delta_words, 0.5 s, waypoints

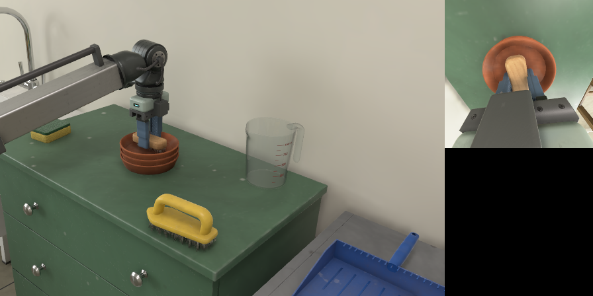R -155 524 1139, 0 100 0, -54 0 -84, 35. Camera 591, 2 43 90, 100 -6 0

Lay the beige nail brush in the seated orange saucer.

R right 0 open 15
